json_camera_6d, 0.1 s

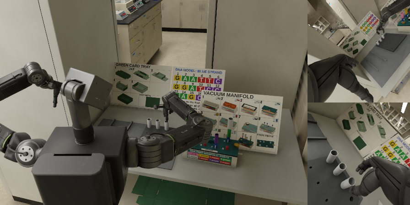R 73 87 1581, 4 86 50, -7 -50 86, 41, tips 12 12 104, 20 66 106, 5 66 105, -8 34 55, -17 32 50. L -420 -10 1260, 4 86 50, -46 46 -76, 81, tips 13 10 103, 18 -89 104, 3 -90 105, -11 -90 102, -24 -88 86. Base. Camera 1780, -4 -86 -50
{"right": {"position": [0.073, 0.087, 1.581], "rotation": [-0.997, 0.067, -0.039, -0.068, -0.500, 0.863], "gripper": 0.041, "thumb": [0.012, 0.012, 0.104], "index": [0.020, 0.066, 0.106], "middle": [0.005, 0.066, 0.105], "ring": [-0.008, 0.034, 0.055], "little": [-0.017, 0.032, 0.050]}, "left": {"position": [-0.420, -0.010, 1.260], "rotation": [0.886, 0.200, -0.419, -0.463, 0.464, -0.755], "gripper": 0.081, "thumb": [0.013, 0.010, 0.103], "index": [0.018, -0.089, 0.104], "middle": [0.003, -0.090, 0.105], "ring": [-0.011, -0.090, 0.102], "little": [-0.024, -0.088, 0.086]}, "base": [0.000, 0.000, 0.000]}

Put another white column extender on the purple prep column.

{"right": {"position": [0.074, 0.087, 1.582], "rotation": [-0.997, 0.067, -0.039, -0.067, -0.501, 0.863], "gripper": 0.041, "thumb": [0.012, 0.013, 0.104], "index": [0.020, 0.066, 0.106], "middle": [0.005, 0.066, 0.105], "ring": [-0.008, 0.034, 0.055], "little": [-0.017, 0.032, 0.050]}, "left": {"position": [-0.420, -0.010, 1.261], "rotation": [0.886, 0.200, -0.419, -0.463, 0.464, -0.755], "gripper": 0.081, "thumb": [0.013, 0.010, 0.103], "index": [0.018, -0.089, 0.104], "middle": [0.003, -0.090, 0.105], "ring": [-0.011, -0.090, 0.102], "little": [-0.024, -0.088, 0.086]}, "base": [0.000, 0.000, 0.000]}
